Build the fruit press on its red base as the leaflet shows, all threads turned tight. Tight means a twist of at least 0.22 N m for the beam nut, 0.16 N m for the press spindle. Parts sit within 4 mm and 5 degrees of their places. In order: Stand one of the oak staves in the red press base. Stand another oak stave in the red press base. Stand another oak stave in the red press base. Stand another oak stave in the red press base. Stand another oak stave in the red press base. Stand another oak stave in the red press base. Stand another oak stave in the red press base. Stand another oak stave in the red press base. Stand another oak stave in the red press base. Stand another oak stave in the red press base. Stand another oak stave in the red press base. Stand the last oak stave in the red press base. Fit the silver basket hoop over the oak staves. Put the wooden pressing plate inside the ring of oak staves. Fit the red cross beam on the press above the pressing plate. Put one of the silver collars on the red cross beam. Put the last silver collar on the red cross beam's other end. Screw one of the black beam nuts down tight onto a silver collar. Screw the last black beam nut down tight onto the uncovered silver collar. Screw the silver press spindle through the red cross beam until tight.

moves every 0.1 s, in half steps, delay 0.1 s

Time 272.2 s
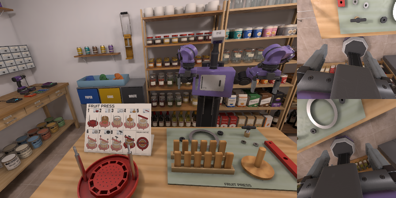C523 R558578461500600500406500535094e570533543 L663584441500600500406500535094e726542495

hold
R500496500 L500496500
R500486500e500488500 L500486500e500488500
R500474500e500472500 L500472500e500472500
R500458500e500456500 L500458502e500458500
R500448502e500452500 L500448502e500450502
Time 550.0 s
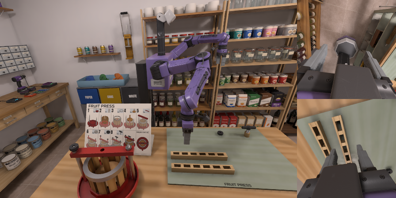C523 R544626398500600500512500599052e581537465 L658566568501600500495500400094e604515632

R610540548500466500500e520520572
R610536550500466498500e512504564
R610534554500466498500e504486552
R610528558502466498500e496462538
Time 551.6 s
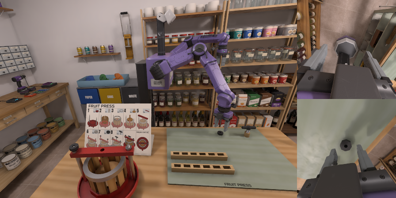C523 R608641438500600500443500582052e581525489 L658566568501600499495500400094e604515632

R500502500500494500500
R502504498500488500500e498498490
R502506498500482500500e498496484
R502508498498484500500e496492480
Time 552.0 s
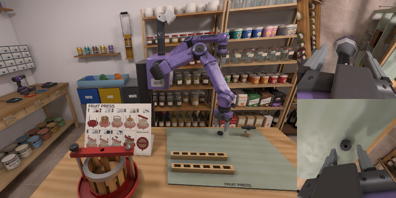C523 R608642438500600500440500580052e581525488 L658566568501600499495499400094e604515632

R502522498498488500500e500502474
R500538500e504514468
R500548500e508526472
R500546500
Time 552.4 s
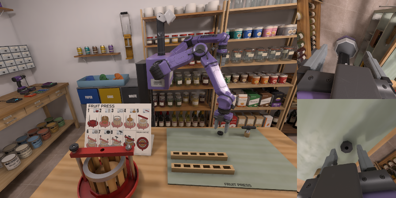C523 R608646437500600500434500575052e581526483 L658566568501600499495499400094e604515632

R500534500
R500518500
hold
hold
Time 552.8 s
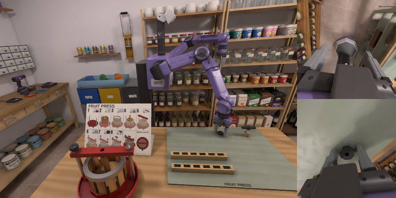C523 R609652437500600500434500575052e583530480 L658566568501600499495500400094e604515632

hold
R500500500500500500460
R500500500500500500460
R500500500500500500465
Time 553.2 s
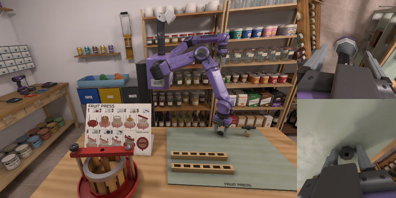C523 R608652437500600499434500575035e583530480 L658566568501600499495499400094e604515632

hold
R498486498
R494460494500496500500
R478440478500488500500
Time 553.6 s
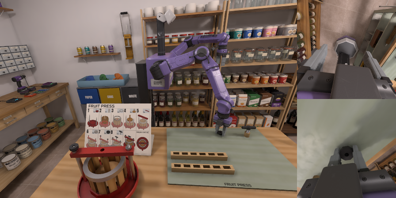C523 R608651437500600499434501575033e582530480 L658566568501600499495500400094e604515632

R456434452500476500500
R434440430502468502500
R426448416502466502500
R422454416502466502500e464462444
